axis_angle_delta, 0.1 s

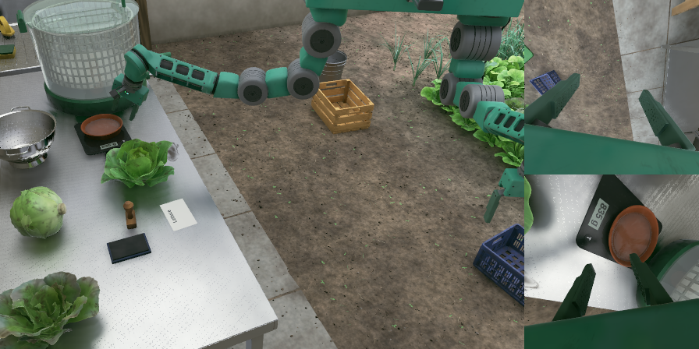R -27 -902 116, -10 -38 -92, -23 -89 39, 59. L 535 236 221, 0 0 -100, 0 -100 0, 104. Base. Camera 1423 -388 1040, -78 0 -63, -3 100 4

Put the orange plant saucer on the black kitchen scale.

right position: 0.0 0.0 0.1; rotation: 1.00 0.04 -0.03 0.5; gripper: 9.4
left position: 0.0 0.0 0.0
base: 0.0 0.0 0.0
